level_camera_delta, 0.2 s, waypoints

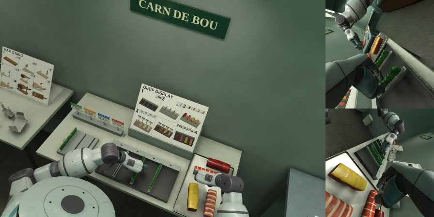R 369 1348 702, 18 87 47, -93 0 37, 22, tips 21 37 153, 30 79 155, 6 79 154. L 8 1415 789, 22 87 44, -93 5 35, 16, tips 21 -38 153, 30 -74 155, 6 -75 154. Base. Camera 1492, 8 75 66, 99 -11 0

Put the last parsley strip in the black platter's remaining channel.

R500500500t500500500i500500500m500500500 L494473503500500500506t500502500i500495500m500495500 B500500500
